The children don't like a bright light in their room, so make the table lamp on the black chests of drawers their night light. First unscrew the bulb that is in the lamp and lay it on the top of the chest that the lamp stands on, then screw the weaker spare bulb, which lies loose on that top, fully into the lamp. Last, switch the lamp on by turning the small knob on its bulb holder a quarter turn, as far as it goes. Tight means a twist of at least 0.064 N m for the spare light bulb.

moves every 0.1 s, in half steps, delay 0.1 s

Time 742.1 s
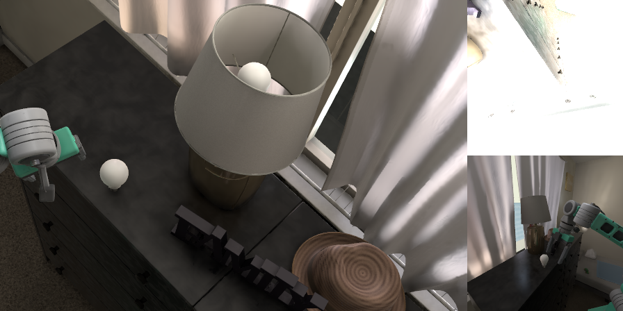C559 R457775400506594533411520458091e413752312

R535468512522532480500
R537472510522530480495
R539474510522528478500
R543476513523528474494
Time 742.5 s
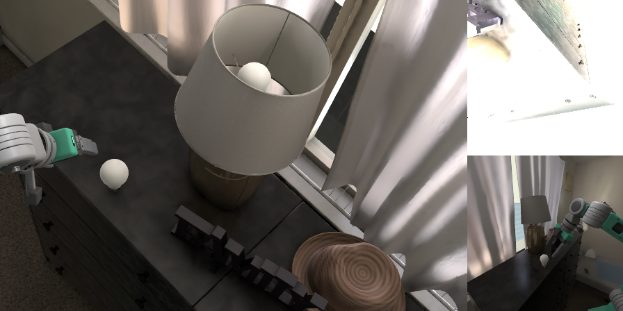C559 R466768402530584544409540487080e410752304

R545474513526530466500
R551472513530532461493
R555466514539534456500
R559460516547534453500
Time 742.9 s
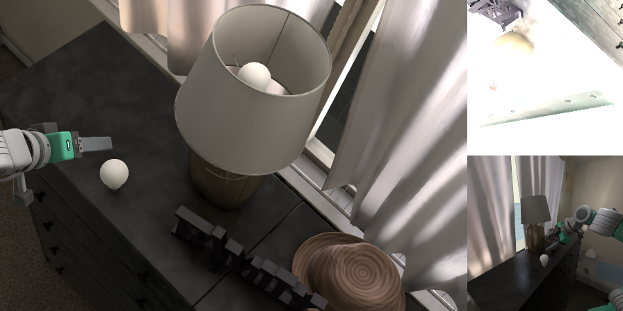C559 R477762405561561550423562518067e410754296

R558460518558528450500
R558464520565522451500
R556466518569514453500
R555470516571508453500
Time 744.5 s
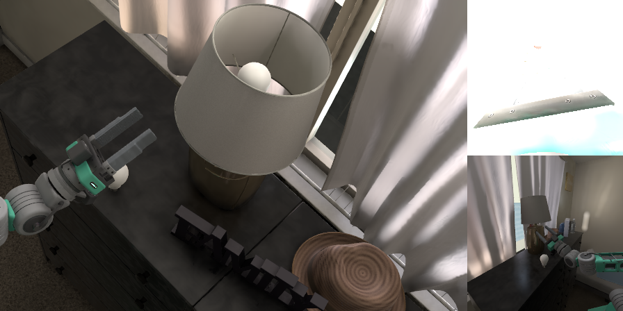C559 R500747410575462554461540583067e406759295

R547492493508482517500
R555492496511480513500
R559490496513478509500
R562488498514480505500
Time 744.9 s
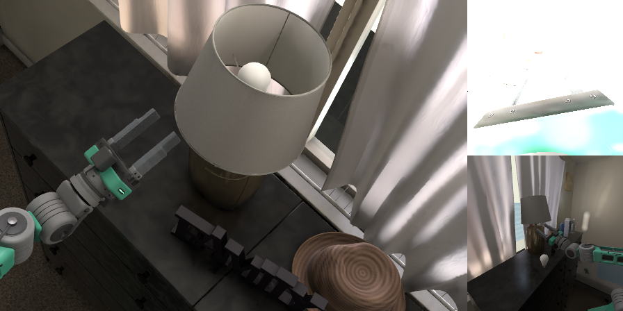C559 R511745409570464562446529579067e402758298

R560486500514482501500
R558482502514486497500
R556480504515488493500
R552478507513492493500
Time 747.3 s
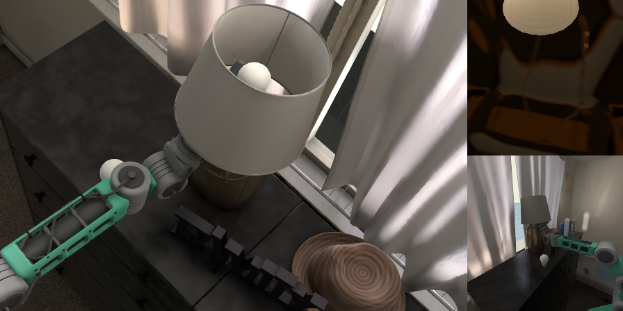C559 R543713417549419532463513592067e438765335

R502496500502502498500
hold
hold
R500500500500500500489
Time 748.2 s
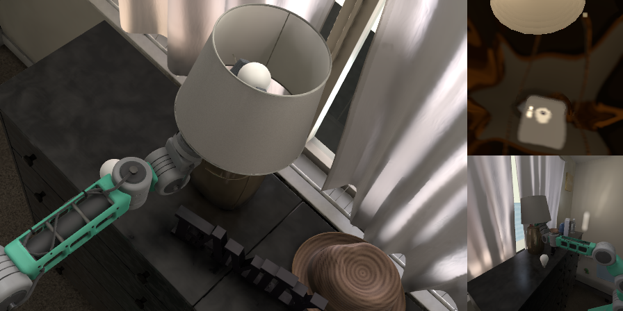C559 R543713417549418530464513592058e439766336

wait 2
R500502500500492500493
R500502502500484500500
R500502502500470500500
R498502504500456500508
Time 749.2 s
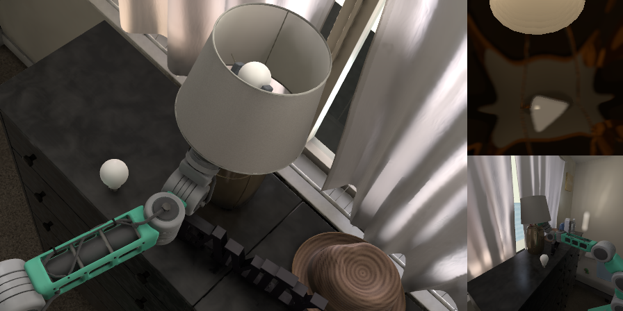C559 R543713417530418549426512566058e451769330

R498500498500462498508
R500500498500476498500
R502500498500500498500
R498498500500520500500
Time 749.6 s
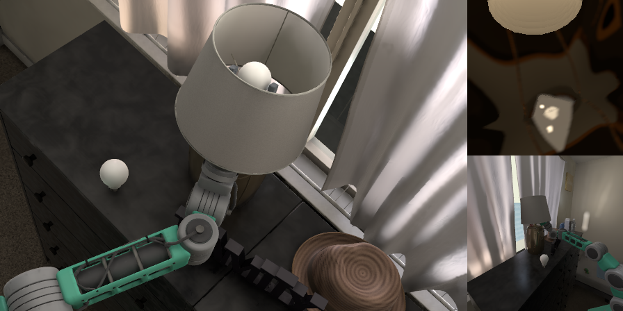C559 R543713416518418555413512547067e458774331

R496498502500544500500
R500500502500562500500
R502502502500570500500
R500500500500568502490
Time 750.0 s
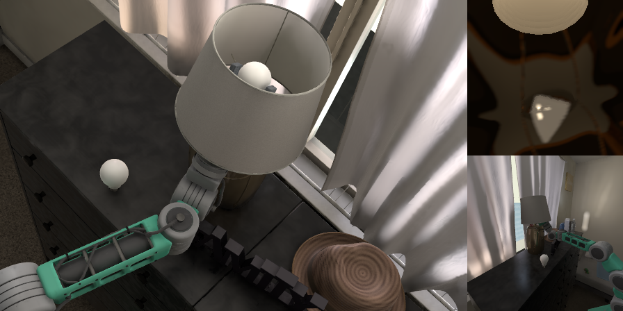C559 R543713417532418548429513570066e448768331

R498500498500554502500
R496500496502536502500
R498500498502512500500
R498500502500492500500
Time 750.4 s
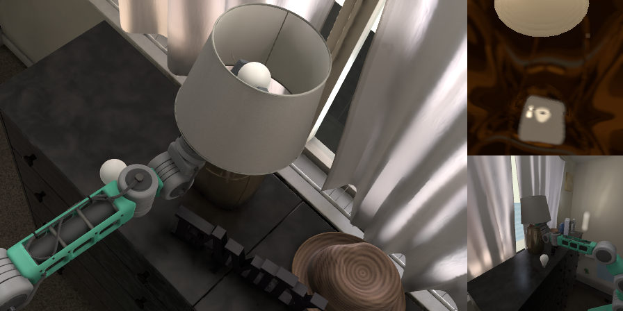C559 R543713417548418532461513591058e439765335

R498500500500472500500
R496500500500456500500
R496500500500446500500
R498500500500442500500
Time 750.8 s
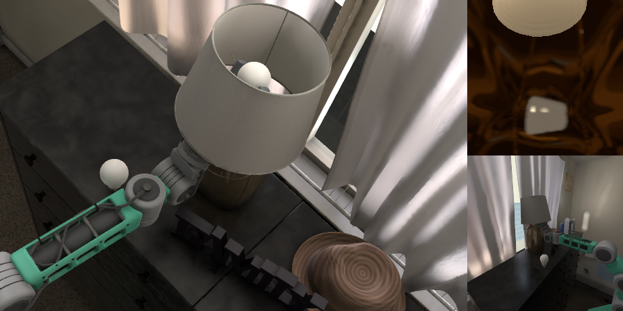C559 R543713417542418540446513583058e442765332

R496500498500442500500
R496500498500448498508
R498500498500462498500
R500500498500476498500
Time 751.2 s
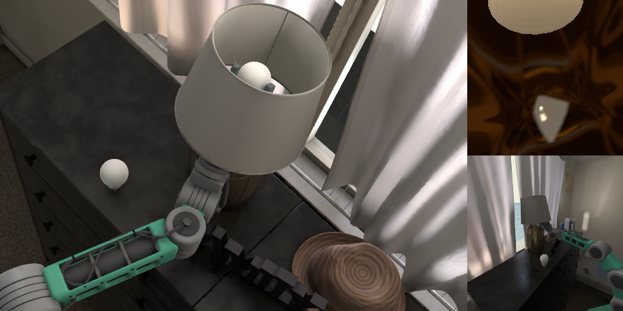C559 R543713417522418553416512553058e456773331

R498500498500498498500
R498500498500520498500
R498498500500544500500
R500498502500560500500
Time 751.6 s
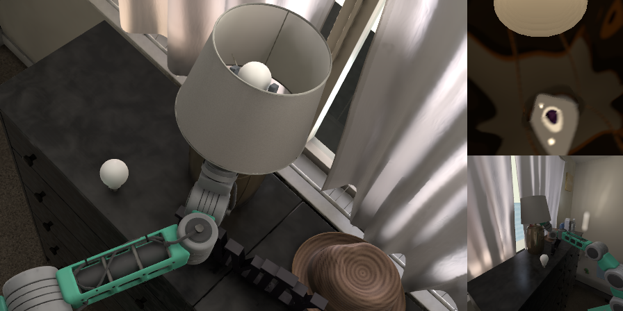C559 R543713416521418553416513553066e456772331

R500500502500570500500
R500502500500568502490
R498502498500554502500
R498500498502538502500
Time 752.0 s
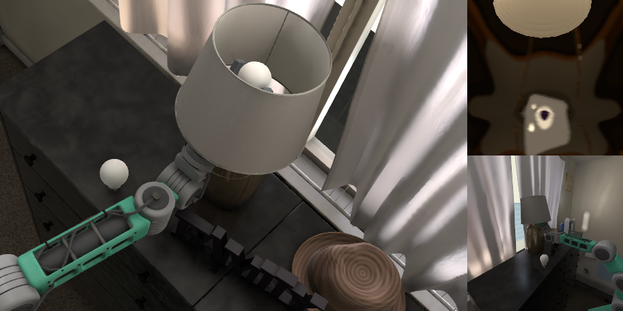C559 R543713417544418537452514587066e440764334

R502498500502514502500
R500500502502492500500
R500500500502470500500
R500500502500456500500
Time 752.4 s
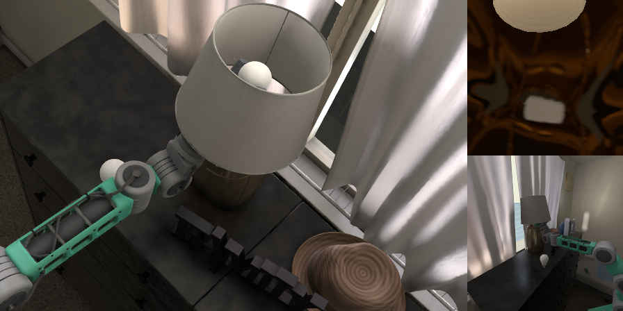C559 R543713417546418534457513589058e440764333

R500500502500446500500
R500500502500440500500
R500500500500442500500
R500500500498450498508
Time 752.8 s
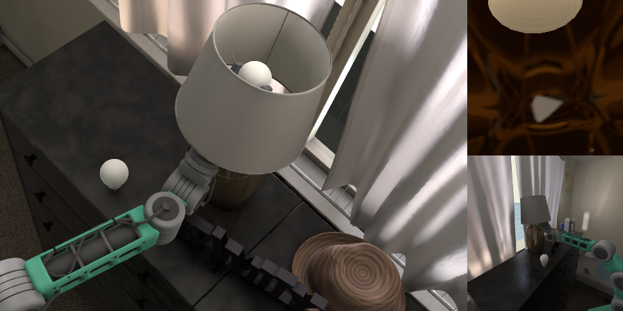C559 R543712416530418548426512566058e451768330

R500500500498462498500
R500500500500476498500
R500500500500498500500
R500500500500520500500
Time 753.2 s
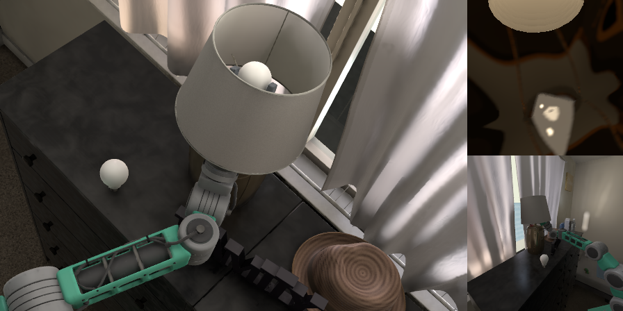C559 R543712416518418554413512547066e458773331

R498498502500544500500
R500500502498560500500
R500502502498568500500
R500500500500568500490
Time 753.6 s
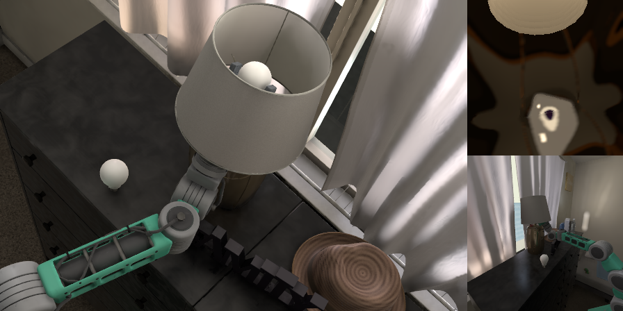C559 R543712417534418546434513574066e445765331

R500500500502556502500
R498500498502538502500
R500500498502512502500
R500502500502490502500
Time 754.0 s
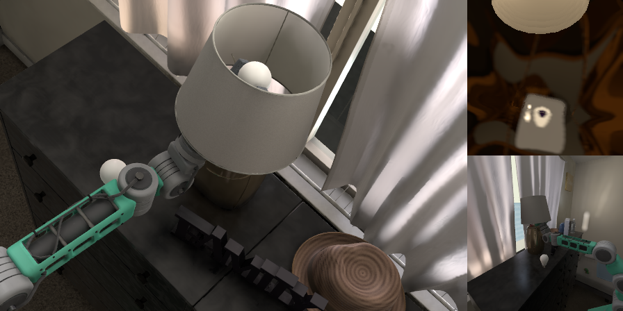C559 R543712417547418532462513591058e440764335

R498502500500470500500
R498502502500458500500
R498500502500448500500
R498500502500442500500
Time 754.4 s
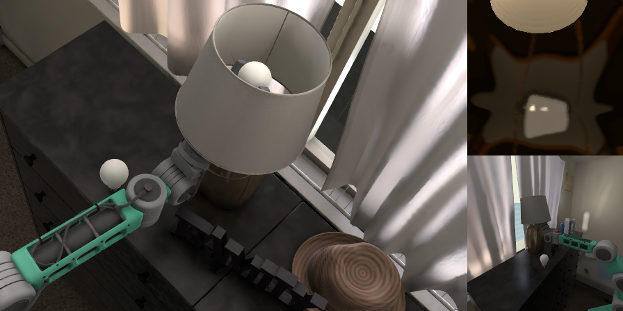C559 R543712417539418541442513580058e444765331

R498500500500442500500
R498500500500448498500
R500500500500462498500
R500500498498474498500
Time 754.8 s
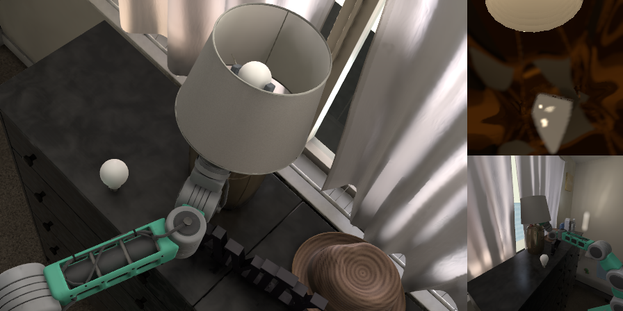C559 R543712416523418552418512556058e454770331

hold
hold
R498500500500500500500
hold
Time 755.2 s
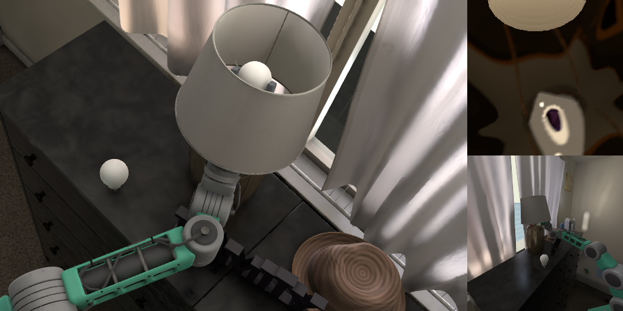C559 R543712416517418555412512545058e459774331

hold
R500502502500512500508
R500500502500526500500
R502500504500544500500
R502500504500558500500
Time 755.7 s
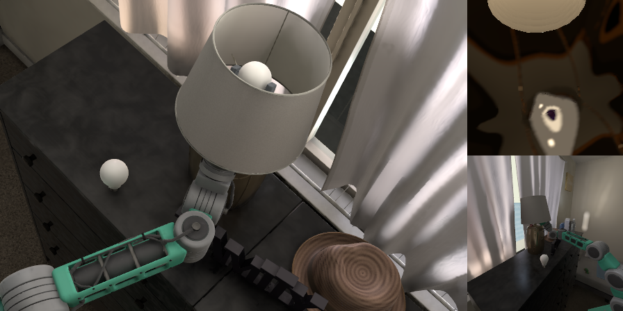C559 R543712417526418551421513560066e453769331

R500500502500566500500
R498500498500564500490
R500502498500552502500
R498500498502536502500
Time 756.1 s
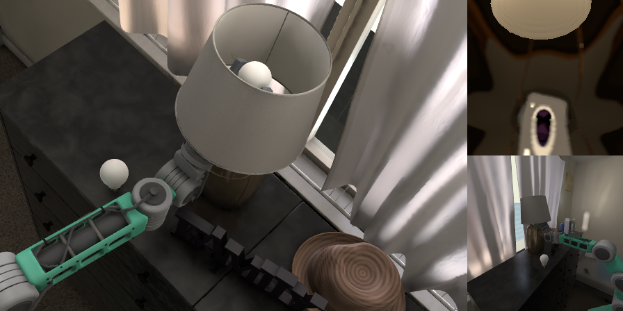C559 R543713417544418536453514587066e441764334

R498498498502512500500
R498498502500490500500
R498498502500472500500
R498498502500458500500
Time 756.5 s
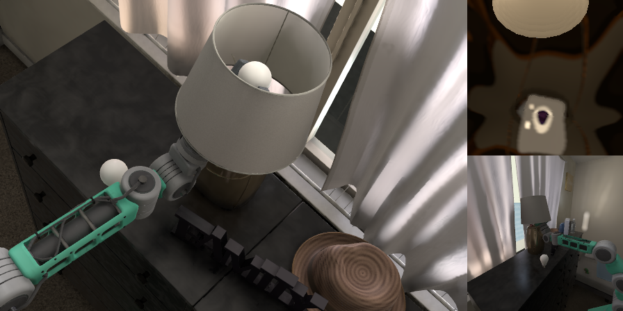C559 R543713417543418537451513586058e441764333

R498498502502446500500
R498498502500442500500
R498498500500442498497
R498498498500448498508
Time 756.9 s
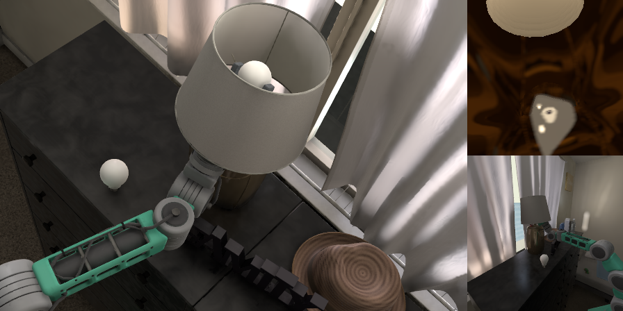C559 R543712417526418551421512560058e452769331

R500498500500462498500
R500498500500478498500
R500498500500500498500
R500498502498520498500
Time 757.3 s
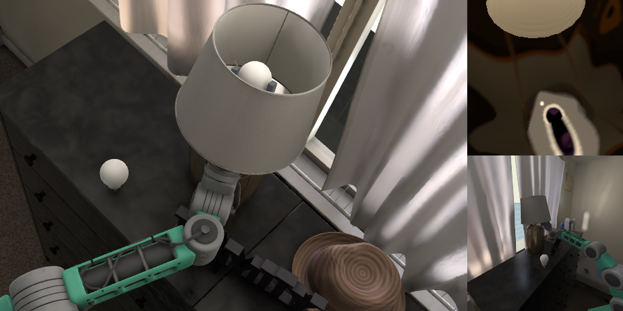C559 R543712417517418554412512546058e459774331

R500498502498544500500
R500500502500562500500
R498502502500570500500
R500502500500568500490
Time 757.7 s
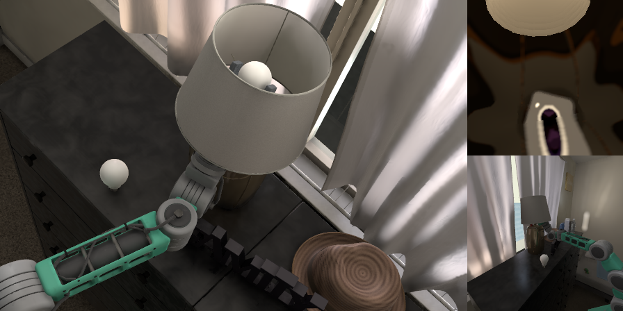C559 R543712417536418544436513576066e446765332

R500502498500554500500
R500502498500538502500
R500500498502514502500
R500500502502492502500
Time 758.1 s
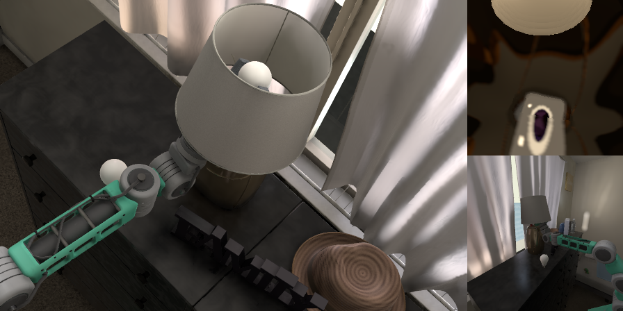C559 R543712417546418533459513590058e440764335

R500502502502470500500
R500502502500456500497
R500502502500448500500
R498502502500442500500
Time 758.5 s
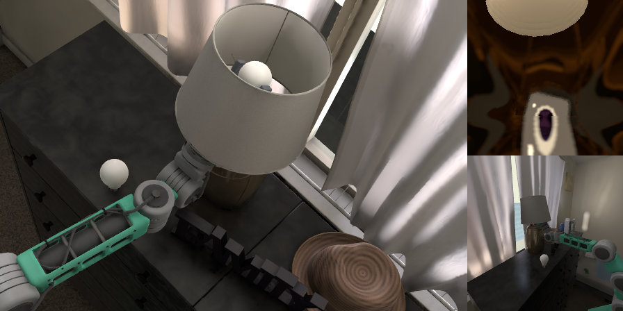C559 R543712417536418544436512576058e446765331

R498500502500442500500
R500500500498448500508
R500502500498462498500
R500502500500478498500
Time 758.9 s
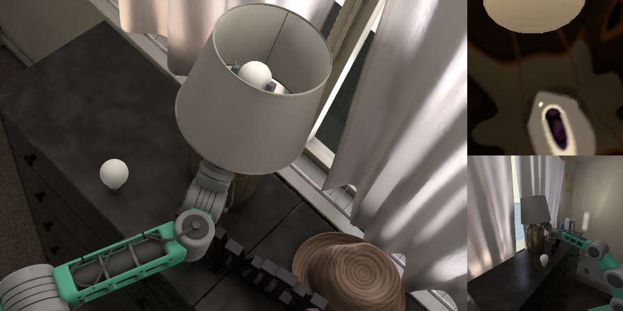C559 R543712416520418553414512550058e456771331

R500502500500500498500
R500500502500520500500
R498498502500544500500
R500500502500562500500
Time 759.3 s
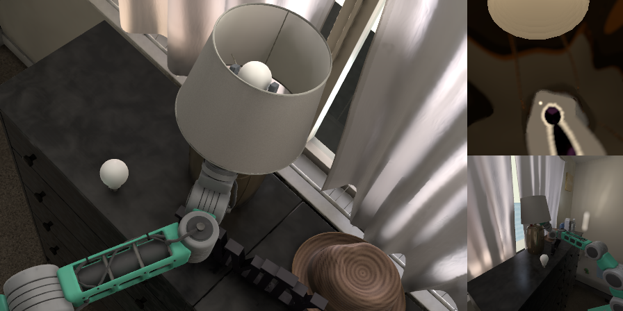C559 R543712417524417551419512558066e454770331

R500500502498570500500
R500500500500568502490
R500500496500554502500
R498500498500536502500
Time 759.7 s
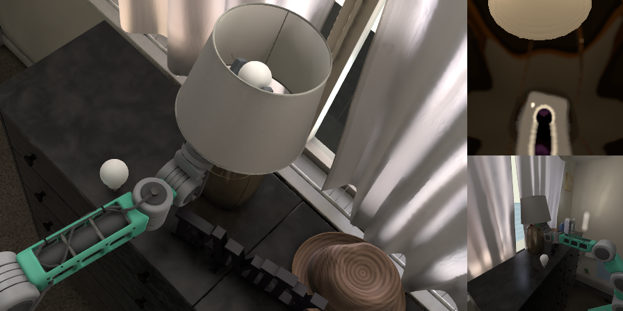C559 R543712417542418537450513586066e443764333

R500498498502514500500
R498500502502492500500
R498500502502470500500
R498500502500456500497
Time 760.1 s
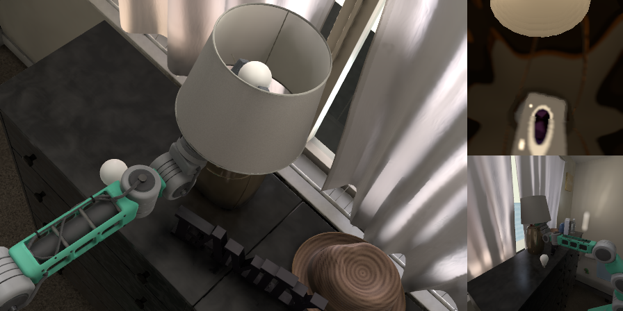C559 R543712417543418537451513586058e441763333

R500500502500446500500
R498500502500442500500
R498500500500442500500
R498500500500450498508
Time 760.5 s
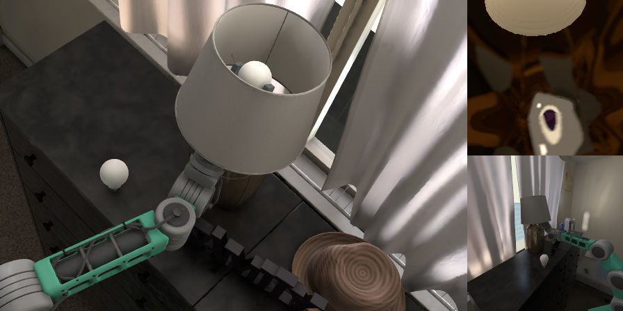C559 R543712417529418549424512564058e449766331

R500500500500462498500
R500500500500478498500
R500500500498500498500
R500500500500520498500
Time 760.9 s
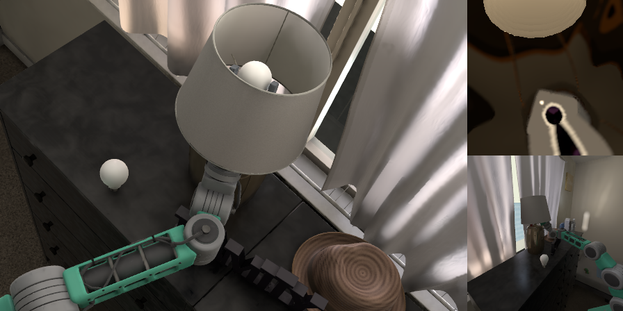C559 R543712417516417554412512545066e460774331

R498498500500544500500
R500500504500562502500
R498498502500570500500
R500502500500568500490
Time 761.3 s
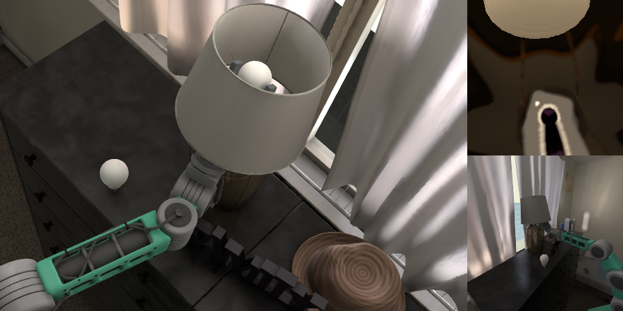C559 R543712417535417544437513576066e446765332

R502502498500554502500
R498500498502536502500
R498498498502514502500
R500500500502492500500
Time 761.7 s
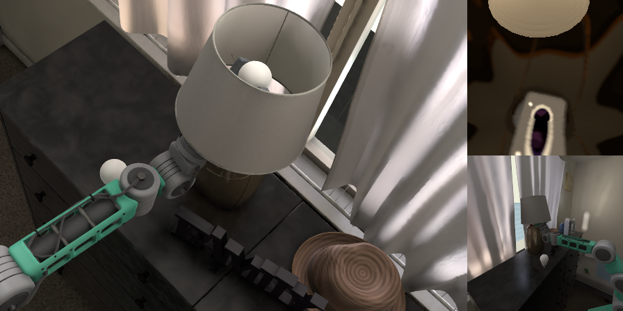C559 R543712417546418533459513590058e440763335

R500500502500470500500
R500500504500456500500
R500500502500446500500
R498500502500442500500
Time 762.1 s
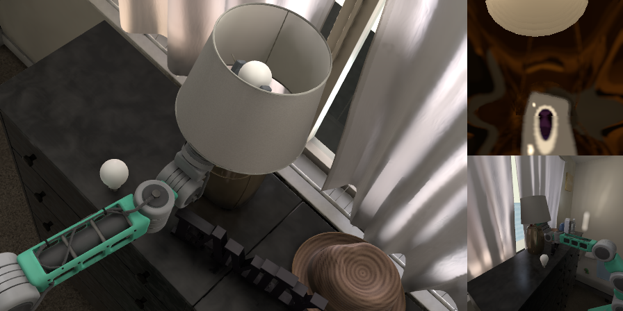C559 R543712417536417544435512575058e446765332

R498500500500444500497
R500500500498448498500
R500500500498460498500
R500500498500476498500
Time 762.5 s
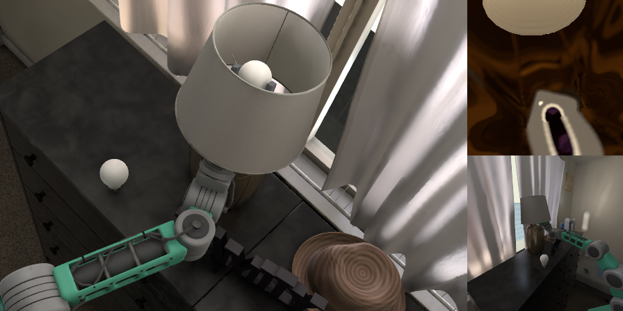C559 R543712416519417553414512550058e456771331

R500500500500488498500
hold
R500500502
hold
hold
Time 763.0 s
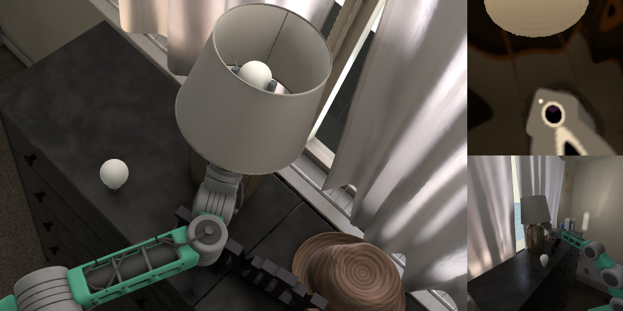C559 R543712416515417554411512543058e461775331

hold
R500500502498512500508
R500500502498526500500
R500500502500546500500
R502500502500560500500
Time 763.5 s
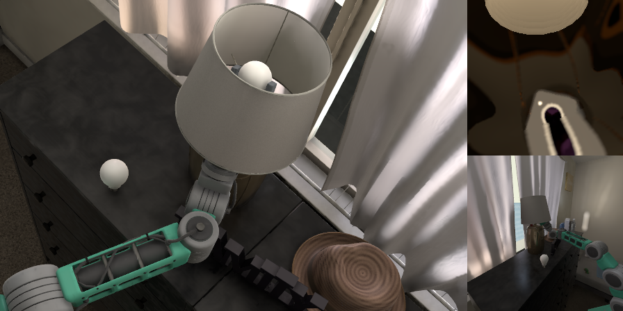C559 R543712417524417551420512559066e454769331

R498500502500568500500
R498500500500568500490
R498500500500556500500
R498500498500538502500
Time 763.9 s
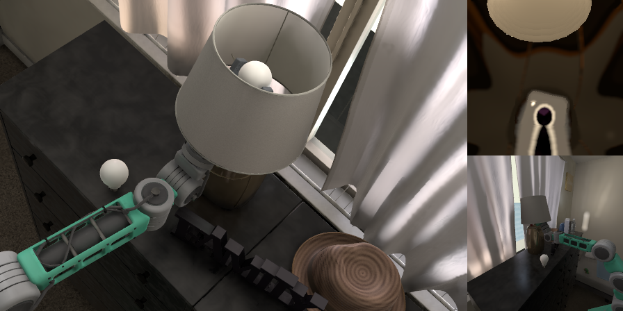C559 R543712417543417536453513587066e442763334

R500500498502512502500
R500500502502490502500
R500500504500470500500
R500500504500458500500
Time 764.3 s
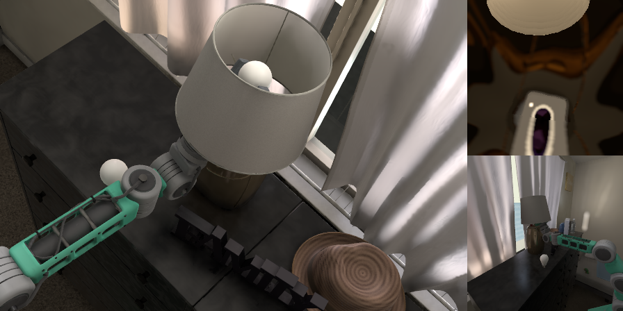C559 R543712417544417535454513588058e441763335

R500500502500446500497
R498500502500442500500
R500500500500442500500
R500500500500448498508
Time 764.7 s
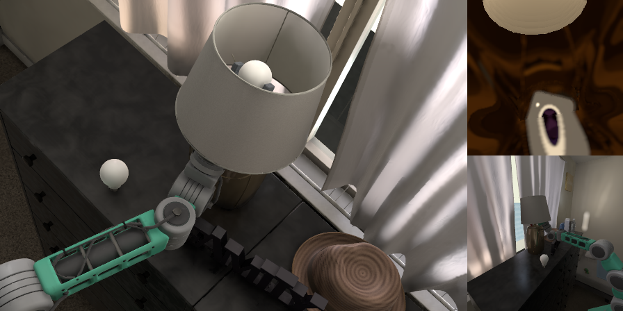C559 R543712417526417550421512560058e453768331

R500500500500462498500
R500500500500476498500
R500500500498498498500
R500500502498520500500
